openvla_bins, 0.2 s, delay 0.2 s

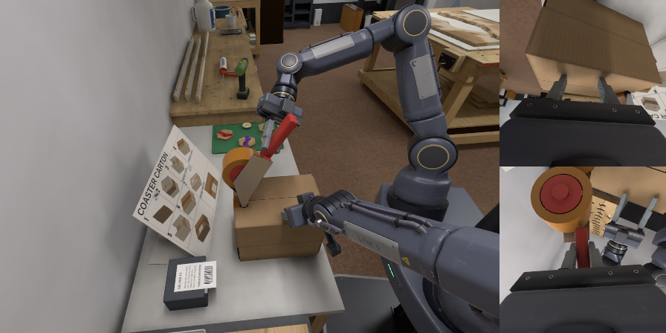R 53 -49 607, -24 94 -25, 88 32 36, 22. L 129 126 689, -18 17 97, -95 24 -22, 60. Base. Camera 1591, -3 -74 -68

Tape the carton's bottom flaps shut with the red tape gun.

128 128 128 128 128 128 0 123 128 128 128 128 128 139 124 127 128
